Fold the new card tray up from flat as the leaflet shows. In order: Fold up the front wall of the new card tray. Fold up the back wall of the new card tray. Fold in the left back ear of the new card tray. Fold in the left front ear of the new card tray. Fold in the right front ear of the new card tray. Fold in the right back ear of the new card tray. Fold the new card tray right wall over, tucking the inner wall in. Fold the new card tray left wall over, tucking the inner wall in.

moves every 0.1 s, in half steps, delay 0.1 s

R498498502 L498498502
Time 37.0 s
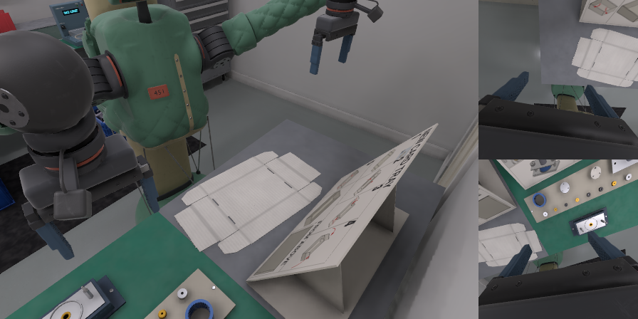C541 R454584308500600500421500439110e331548333 L559579433500600500421500439110e596543552

B495500500
B483500500
B469500500
B456500500
B448500500
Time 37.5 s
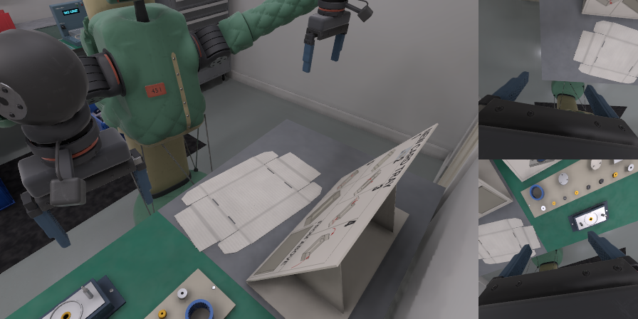C541 R446584317500600501421500439110e323548343 L552579442500600500421500439110e588543563

B446500500
B452500500
B462500500
B476500500
hold
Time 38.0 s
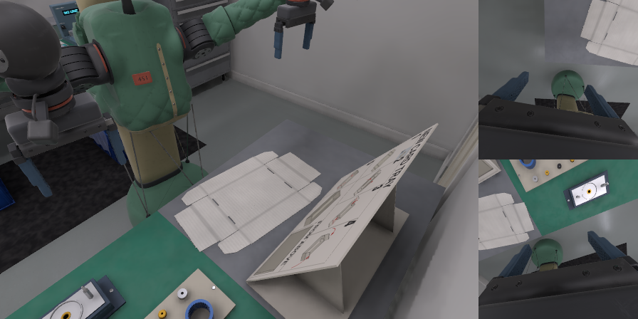C541 R433584335500600500421500439110e312548359 L538578460500600500421500439110e576543578

hold
hold
hold
hold
hold
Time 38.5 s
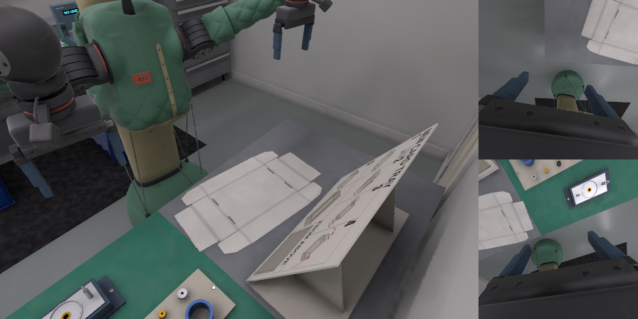C541 R432584335500600500421500439110e310548361 L538579460500600500421500439110e574543580

hold
hold
R517498513503500495482 L485500486500500500486
R535500526505500493463 L469500473500500500472
R554506537506500491500 L455506457
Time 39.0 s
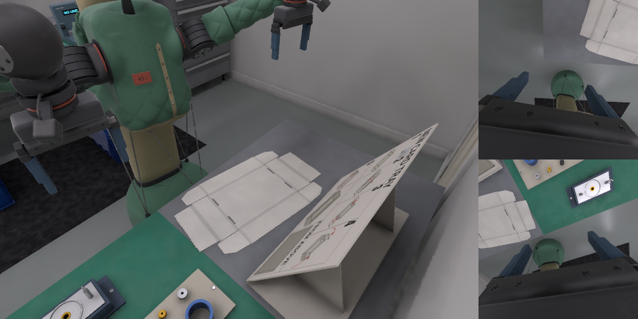C541 R436584338503600502421503439089e312548360 L535579457500600500421500439107e574541576

R569512544508500490466e552492486 L447516447500500500461e498468425
R581520552506500491500e565490486 L440528438e496466413
R586528557506502491482e568496483 L435534435500500502486e495472405
R586536557506502491500e572504483 L435542435e496480401
R586540555508500490482e572508481 L437548436500500500486e496486401
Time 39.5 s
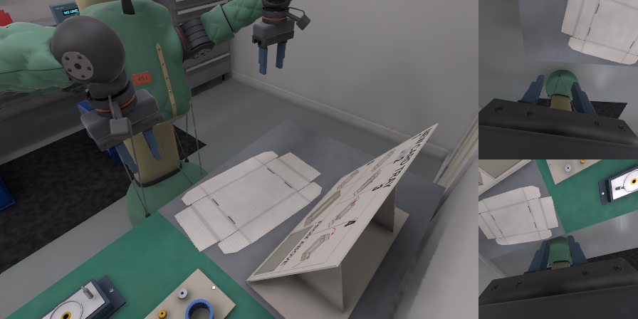C541 R459592351511599508421514440037e327546356 L518588440500600501421500439054e572533554

R583546554508500488500e572512483 L440552440e494492401
R584552556508500488482e574518482 L438558440498500500486e492498400
R581556552506500491500e574524482 L442564442498500502500e492506402
R576558549506500491500e572526483 L447566447e493512406
R574564549506500489500e568532485 L452572452e493518408
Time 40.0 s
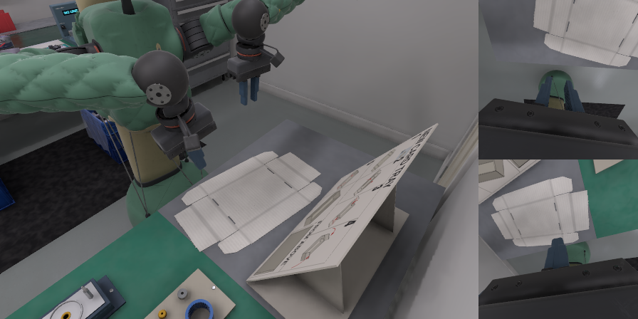C541 R481607364519597515423525442000e344549352 L502605424499600502421500439026e569531529

R572570548506502489500e568536485 L455578455e491524410
R565574545508502490500e565542486 L460582461e493532418
R556572540508500490500e557546487 L468580469e497536427
R545564532506500489500e543546488 L480570481500500502500e500536445
R533554526506500489500e530544488 L488560490
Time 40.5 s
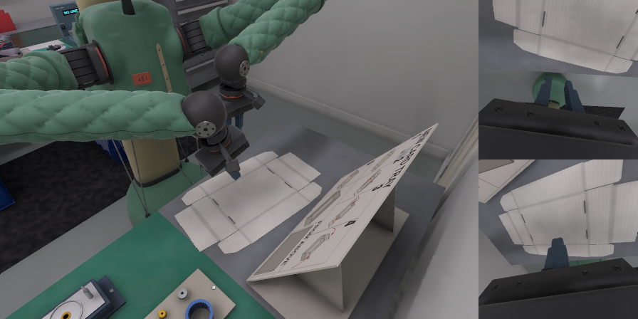C541 R497625374527594521425534444000e356556349 L493625415499600502421500439026e567536513

R522540518506500491500 L493544495
R515530514506502491500 L496532499
R507516507 L498518502
R501508504502500498500 L500508502
L500500502
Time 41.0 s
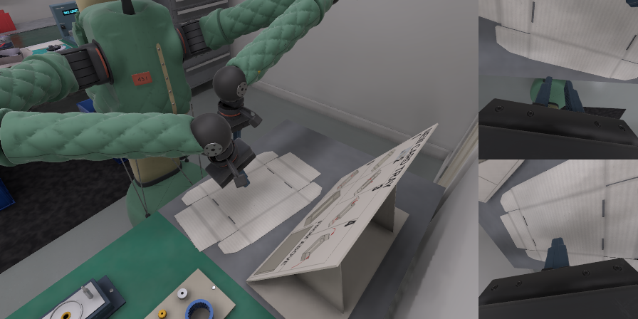C541 R502634378534591525427542446000e359564347 L492635413498600502421500439026e567541507

hold
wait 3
R498496502 L499496504
R499494504 L499494504
hold
hold
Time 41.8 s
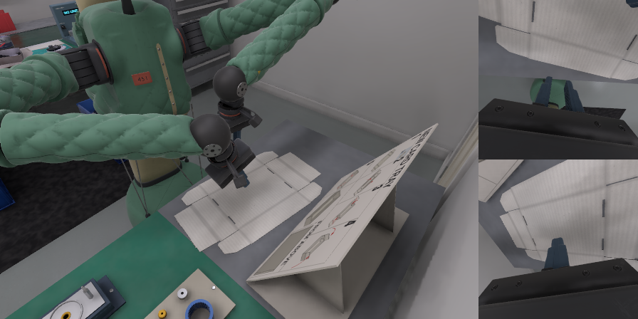C541 R502634378534591525427542446000e359564347 L492635414498600502421500439026e567541507

hold
R500520502 L500520502
R502542502 L503540504
R502548502 L502546502
R502540502e516522497 L502540500500498500500e502524479
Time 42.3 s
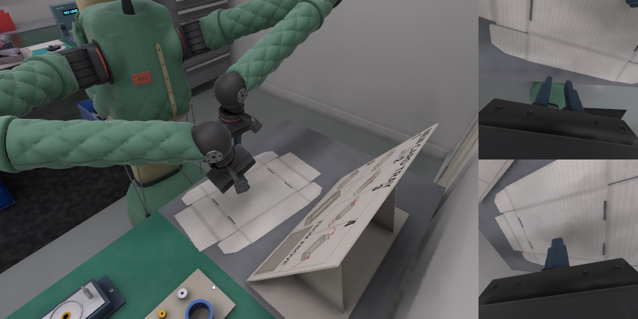C541 R502640378534591526427542446000e360567347 L492640414498600502421500439026e568543506

R500530502 L498530502
R498522502 L499518504
R498522502 L498514502
R498520502 L500514502
R500518502 L500508502
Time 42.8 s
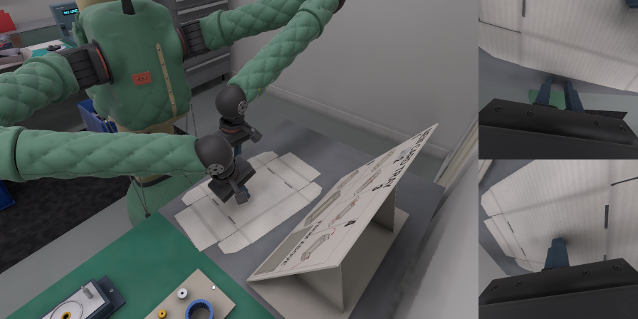C541 R502647378534590525427543446000e361570346 L492648414498600502421500438026e568547503

hold
hold
L504502497
L507502493500502500500
L508502490
L508502490498500500500
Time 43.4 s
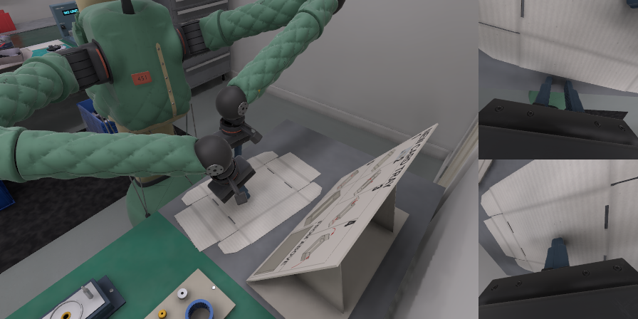C541 R502647378534590526427543446000e361571346 L493648413498600502421500439026e568548503

L507500493490498510500
L506496497483500519500
L506492499481506520500e529536547
L508486499485510517500
L507478495486508515500
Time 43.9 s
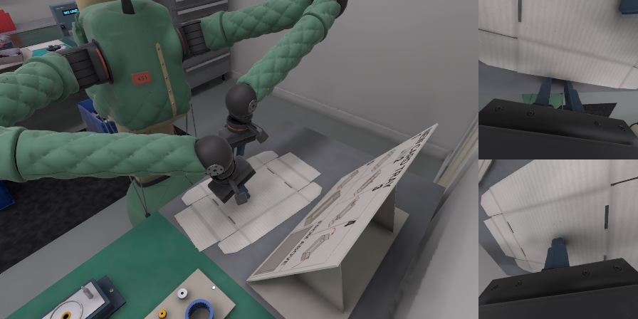C541 R502647378534590526427543446000e361571346 L493647412485599493420484442026e575555513

L507468493488504512500
R498516502 L510464488488502512500
L513462483490500510500
L518466478493498505500
L519472472496496501500
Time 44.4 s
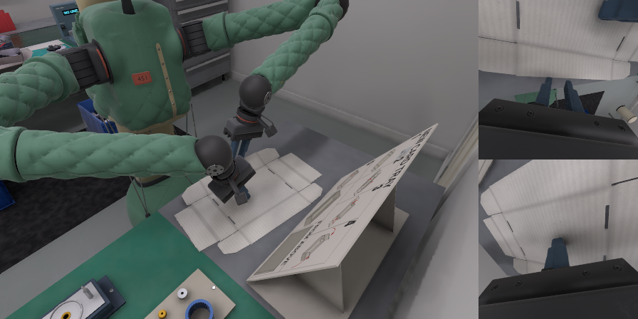C541 R502647378534590525427543446000e361571346 L496639410473595486422470445025e578558520

L526478465498496498500e495496487
L529488460498496498500e494498481
L531498460e498508480
L532508462e497516472
L526520467
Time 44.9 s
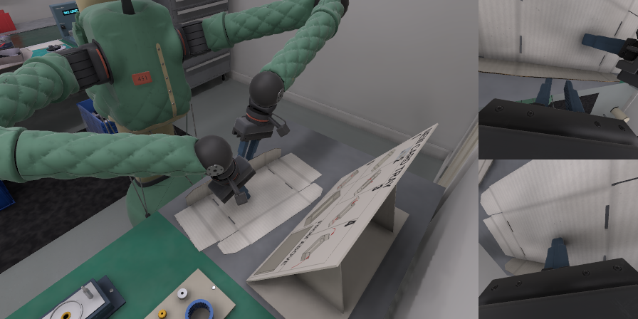C541 R502647378534590526427543446000e361571346 L502636401473595484424469443026e577557518

L519530472
L513532481
L507530493
L502522498
L500520498
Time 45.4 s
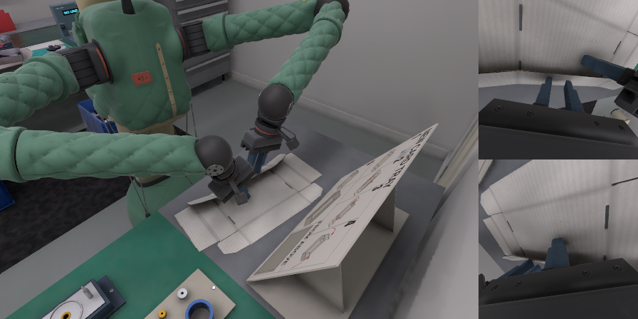C541 R502647378534590525427543446000e361571346 L507641395474595484423470443025e577561514

hold
L498512502
L492490510
R499512504 L483464519e500486510
R497498505 L478442526e497474515
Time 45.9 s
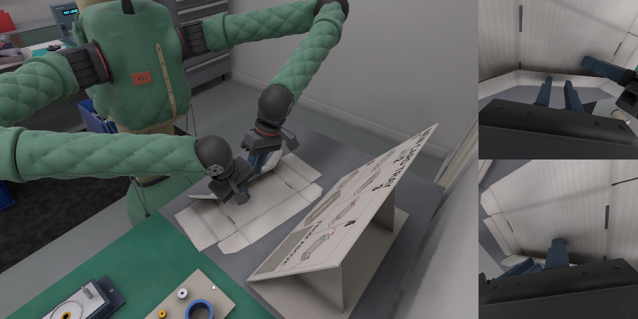C541 R502647378534590526427543446000e361571346 L507641395474595484423470443026e577561514

R496482513 L484436523e497474515
R499480537505500505500 L514456510
R501486561512500508500 L544480494
R496498566514500510500e535508502 L563502476
R487500561514500512500e527506501 L568510463
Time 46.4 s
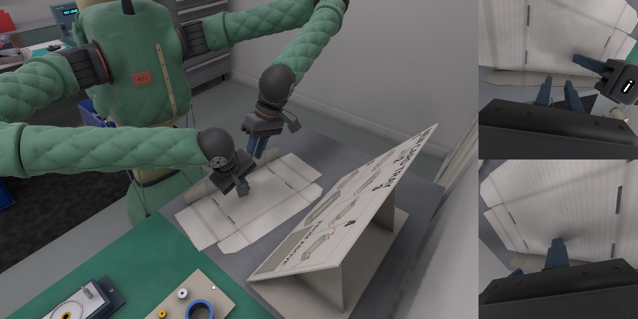C541 R502645384531590529426542448000e363570346 L509630398474595484423469443026e577556519

R481498548514498512500 L565516455
R478498537514498510500 L558520449e497526460
R474498535509500506500 L549526444503500493500
R472498536 L542528439505500485500
R472498534 L535530435509500480500
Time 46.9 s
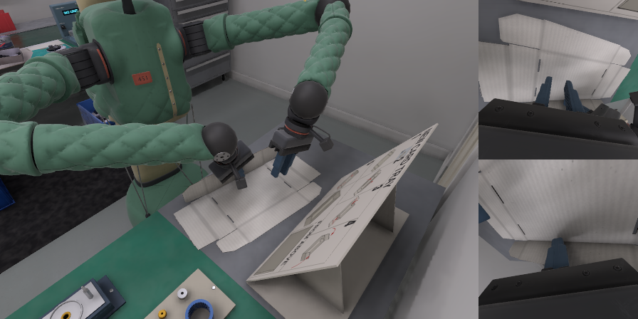C541 R497645398523589540422541453000e364570346 L527636383476596486423472443026e575561509

R478498522498500498500 L524532434510500480500e461502401
R494500479491500494500e492500499 L511530439510500480500e455498403
R509500437483500487500e488500500 L500524445508502478500e454498407
R512500422479500484500e484502499 L490518459508502478500
R512502431479500484500e486504499 L485512472509500480500
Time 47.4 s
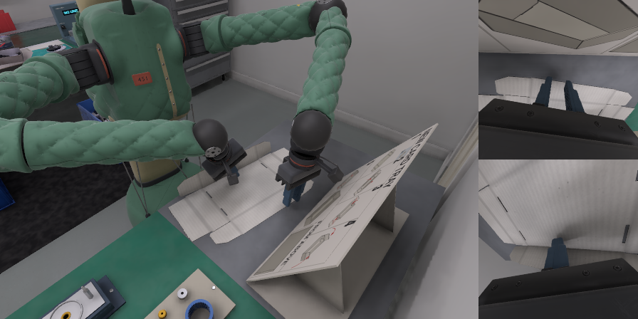C541 R495645395527590534424542450000e360568346 L531644368492599494419490442026e567559491

R507512460486500490500 L490510488506500487500
R504520487 L497512496
R502516502 L503512504
L503510504
hold
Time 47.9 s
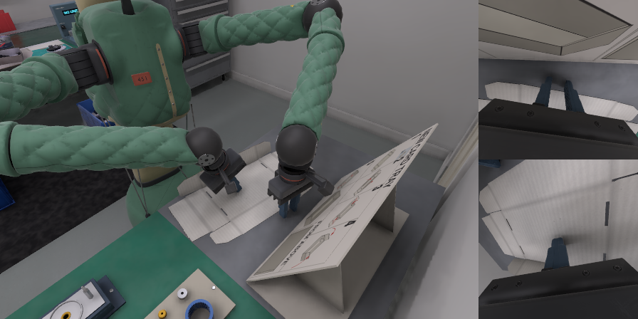C541 R497647385534591525428542446000e357569346 L529648364502600498418500442026e562558483

hold
R500514502 L491502506
R500516502 L484502511500502500500
L484502513
L490502512498502502500
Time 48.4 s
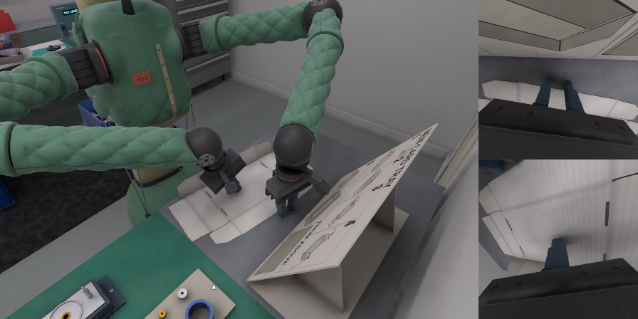C541 R497647385534590525428543446000e357569346 L528648365502600498418500443026e562558483

L494500509492502512500
L494498511488500521500e528534529
R502516502 L496492511488494523500e529534533
L496488511490490520500e521526525
L494478513491494518500e519522527
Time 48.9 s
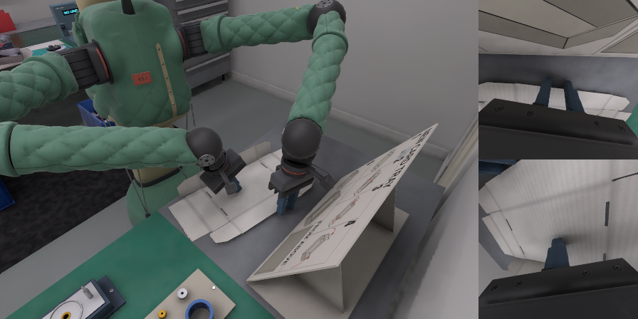C541 R497647385534590526428543446000e357569346 L527647365488598486421482441026e568562492

L490468514491498516500
L487466519490498514500
L484466523494500513500
L481470528498502509500
L477476531501504504500
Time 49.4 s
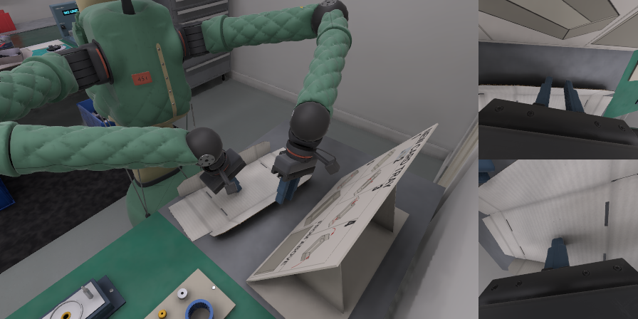C541 R497647385534590525428543446000e357569346 L526639368478595478424469442025e572564499

L472482538502504502500
L471488540502504502500e504498511
L469498542e505496513
L469508542e504500511
L472520538
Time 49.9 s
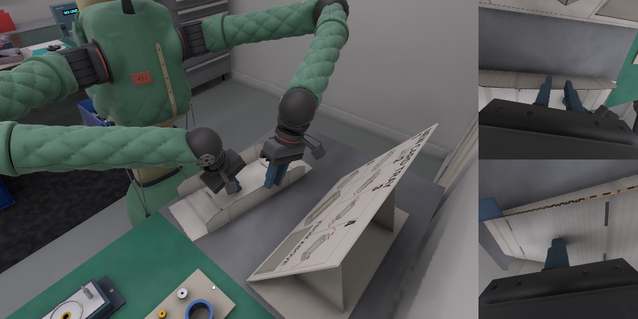C541 R497647385534591525427542446000e357569346 L518636378477595479423469444026e574561506

L477528531
L485532519
L492530510
L495526507
hold
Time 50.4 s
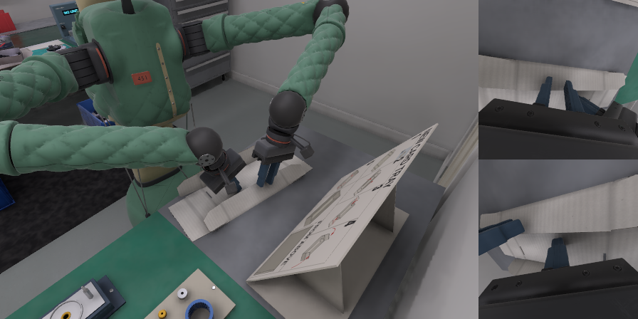C541 R497647385534591525427542446000e358569346 L515641384477595479423469445025e576562509

hold
L498514502
L505492493
L515470483500502500500e493496485
R500510502 L535470471499514496500e492500477
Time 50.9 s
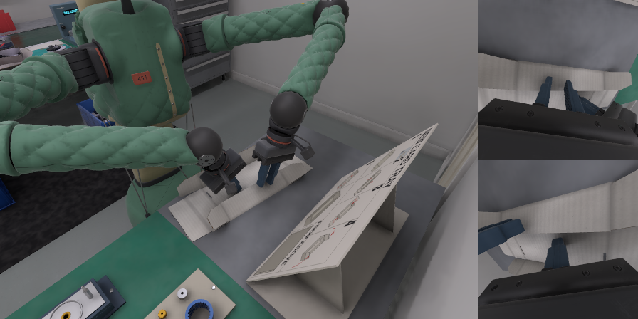C541 R497647385534591526427542446000e357569346 L516639382477595480422470445026e575562508

R500506502 L549484468501528494500e492512469
L554496476502534491500
L554496484502534489503
R500506502 L550500495502534489500
L547504503502534489503
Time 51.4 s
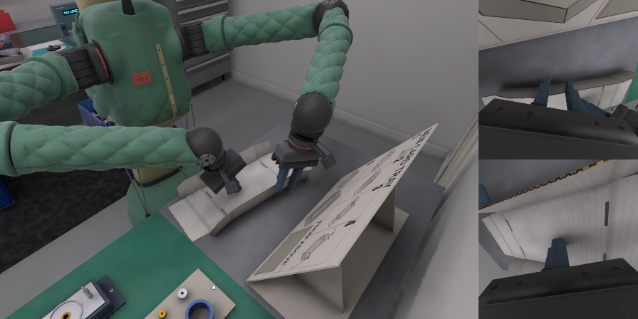C541 R497647385534591525427542446000e357569346 L529637376479597488409476467029e574564504

L545508510502534489500
L541508513502534491504e498510488
L537508515502534491500
L537506515502534489500
L538510517502534489500
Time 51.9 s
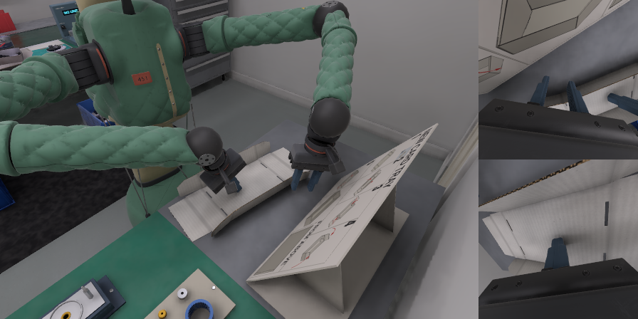C541 R497647385534591525427542446000e357568346 L542640379486599497401486501036e575566503

L534510518502534489503
L532510520502534489500
L528508521502534489500e499504494
L526506522504534489500
L521504525505530493508
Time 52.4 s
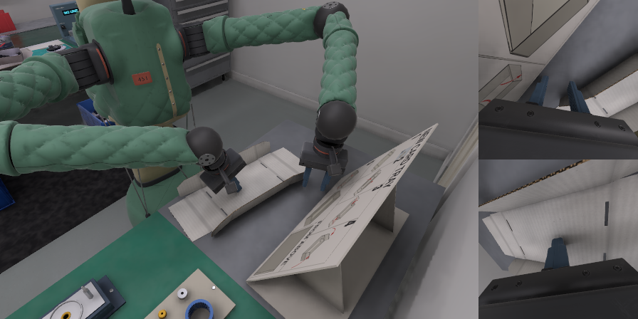C541 R497647385534591525427542446000e357568346 L550643383495600502406495533039e575566506

L507508539513520504500
L487510551521508514504
L462504548516500511500e501510496
L444500537e499500496
L432496509e492498479
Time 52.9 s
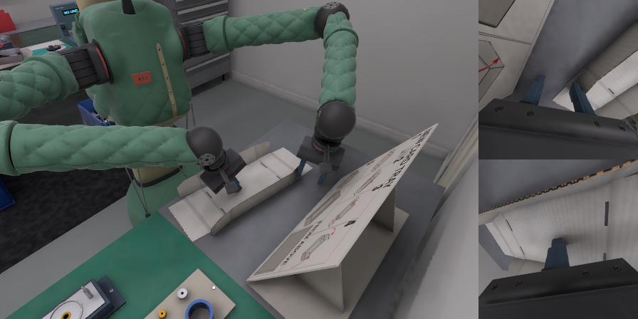C541 R497647385534591525427542446000e357568346 L545645394490599514410485540051e577567509

L430492483497500496487e484498460
L430490464490500492500e481494453
L436492461484500489481e482492459
L446494461479500488500e483490464
L462496468479500486500
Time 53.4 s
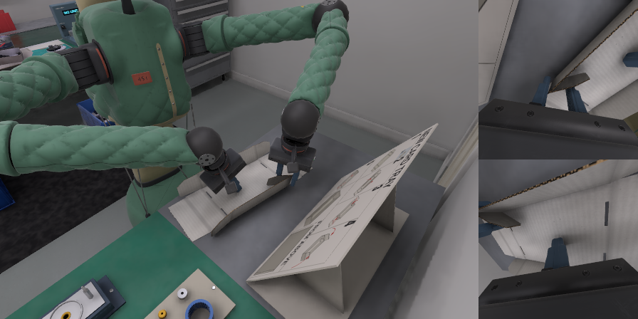C541 R497647385534591525427542446000e357568346 L529643387497600505409495541032e574564502

L476496480486500490500
L491488494495500497503
R503506504500500500500 L501458504502500502500
L504430509505500505500
L501446508
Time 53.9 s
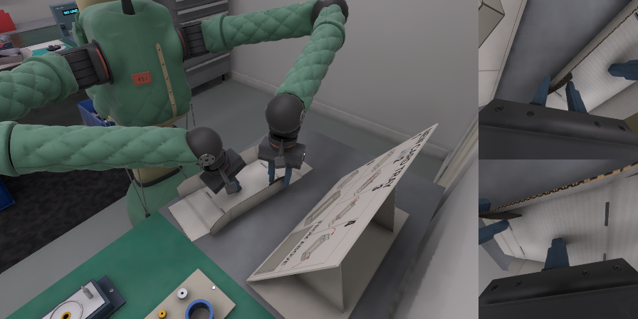C541 R497647385534591525427542446000e357568346 L525636384501600499409501541035e572559501

hold
L500498502
R500506502 Le496502489
hold
hold
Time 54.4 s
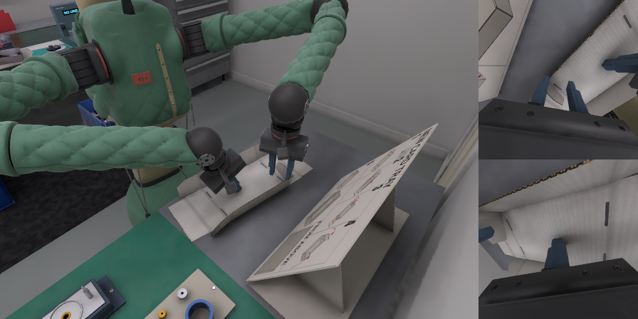C541 R497647385534591525427542446000e357568346 L525633384500600500409500541035e571557501

hold
hold
L483484509
L465472521500500500503
L460476550
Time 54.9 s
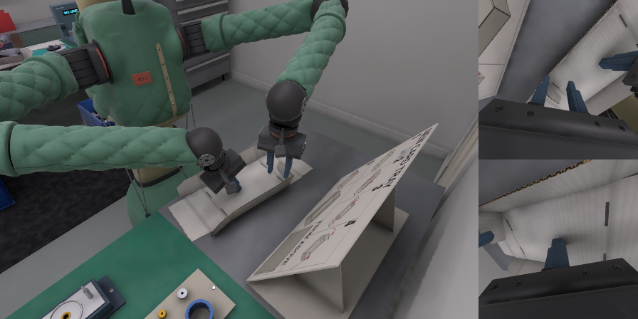C541 R497647385534591525427542446000e357568346 L522631386500600500409500541036e571556502

L462490580500500498500e514492542
L463498594e516490554
L461498595498500500500e516498554
L459502595e518506554
L460504591500500500500e515502548
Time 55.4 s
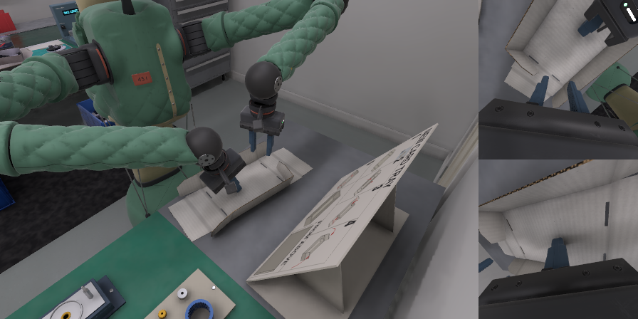C541 R497647385534591525427542446000e357569346 L513630407501600498409502541038e575553514

L460506589e512502543
L462512582e511508539
L478530567500500500500e512520530
L499548551e515532526
L521554537500500500500e517536527
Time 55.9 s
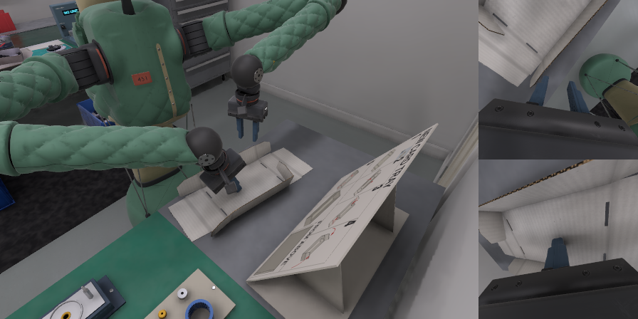C541 R497647385534591525427542446000e357569346 L505637430502600497409503541038e579555529

L535550526498500498509
L541534503488500490500
L542518474479500484513
L529502448483500487500
L512498435e490496445
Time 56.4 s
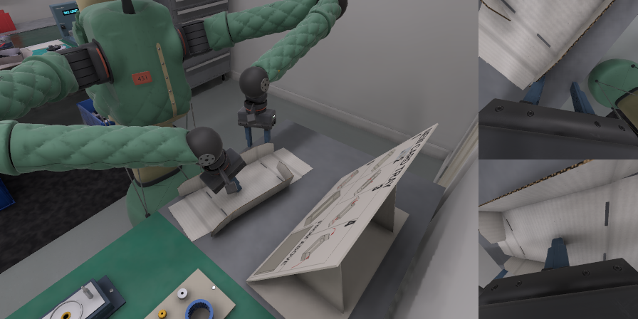C541 R497647385534591525427542446000e357569346 L515644427510599486410515540051e581560533

L486496434
L460494440505500503486
L452490450510500508500
L452492460515500514481
L454494470519500515500e481506430
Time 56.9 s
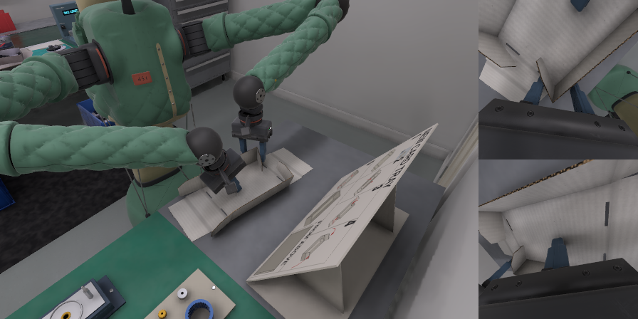C541 R497647385534591525427542446000e357569346 L506643412505600493409507540032e576559514

L462496481519500515500e483508440
L475494488512500510500
L491488496503500504503
L502458500498500498500
R500502502498502500517 L509428502493500497500
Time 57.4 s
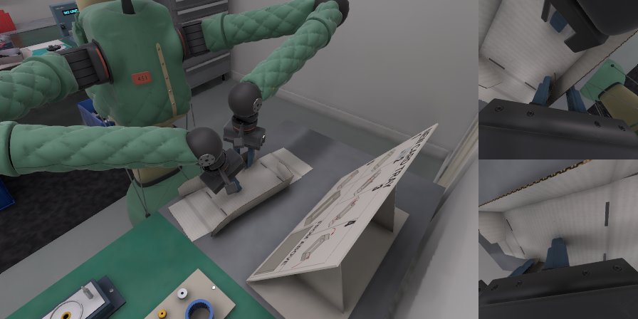C541 R497647385534591525427542446000e357568346 L501642408498600503409497541035e574559507

R487478498499514506500 L528432507490500502497e510486543
R473450495498528511529 L546458508490500510465e518508556
R460438501496534513500 L548486483490500514500e518530531
R451438509497534515506 L538510454490500514500e511542496
R442444515499536514500 L527538446490500514500
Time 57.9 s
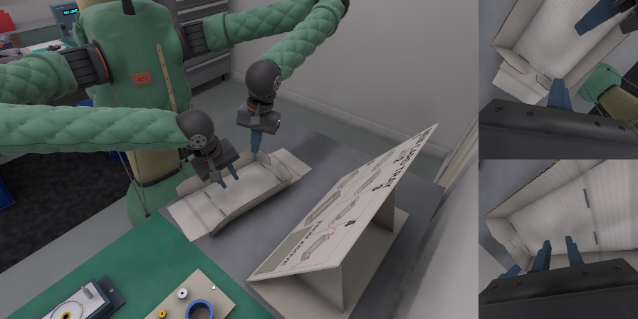C541 R488635385530594516413534464035e351557349 L511631404490599494409494541000e577559517

R435458520499534514500 L516558456488500512500
R431472523497532515500e470460514 L507560474488500512500
R426484528497534515500e472462515 L504556489488500512500
R426500530499534514500e476474513 L502540498
R428510530499534514500 L500530502496500503500
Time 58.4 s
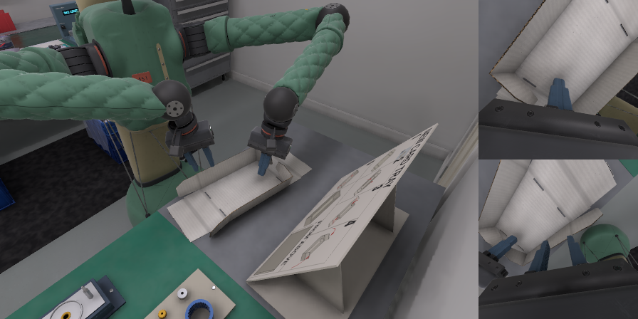C541 R470630392521598506403522495035e340545354 L514646397479597485410487542000e580572517

R435522522499534514500 L498512500
R445532512497534515503 L498508500
R456538502497534515500
R462540495499534514504e514498499
R467538486499534514500
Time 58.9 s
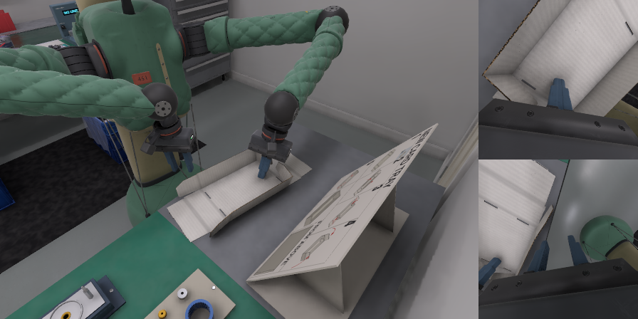C541 R457638394510599499403510523039e338543355 L514647397479597485410487542000e581573517

R471534475496532511507
R488526459486520499500
R511514449477506486505
R536502455484500489500e524498498
R555498469e554494496
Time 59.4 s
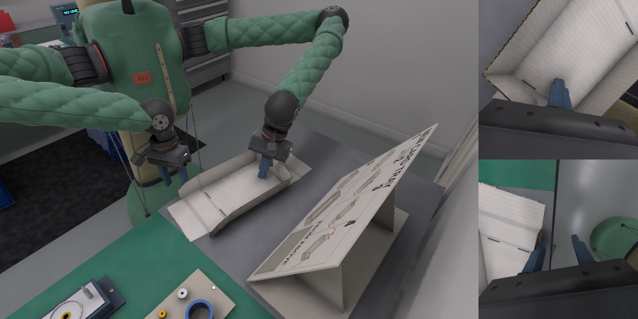C541 R455644384510599487409515540051e339543355 L514647397479597485410487542000e581573517

R568496495e579494496
R569490520503500504486e585494498
R566488537509500506500e587496500
R561492544516500511480e589504500
R548494540519500515500
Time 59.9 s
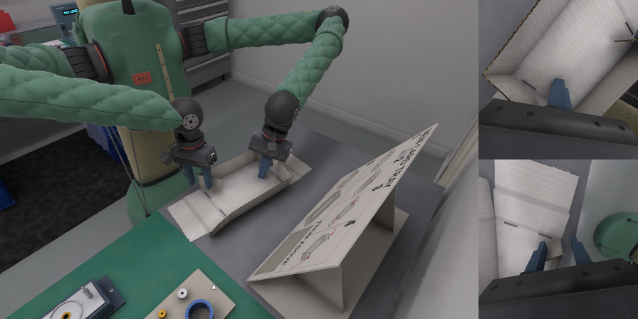C541 R472643387506599491409509541034e355541355 L514647397479597485410487542000e581573517

R537496534519500515500 L498508500
R522496522514500508500
R508488511504500501504
R498458498497500496500
R495432495495500495500e481474510
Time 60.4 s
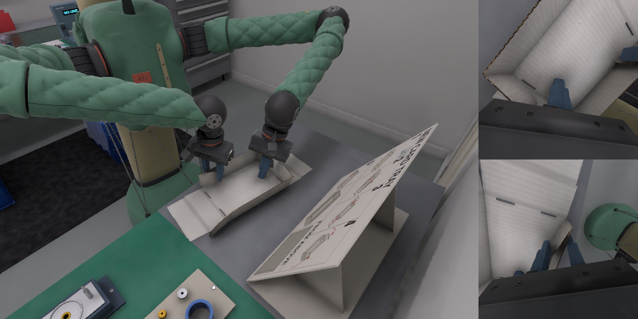C541 R479641393498600502409497541035e368542355 L514647397479597485410487542000e581572517

R495446495
hold
hold
hold
hold
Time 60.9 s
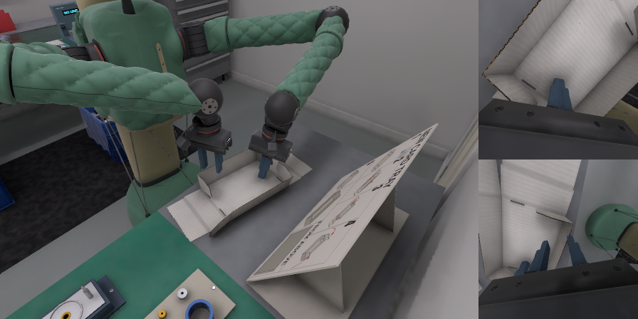C541 R479633392500600500409500541035e364538357 L514647397479597485410487542000e581573517

hold
hold
hold
R513484495
R527472483500500500503
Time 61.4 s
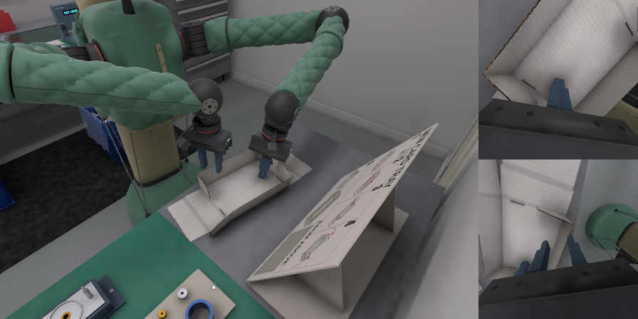C541 R480632391500600500409500541035e365537357 L514647397479597485410487542000e581573517

R534478453
R534492422e519522492
R533498406500500502500e523524492
R535500406e527528491
R538502410500500500500e531530490
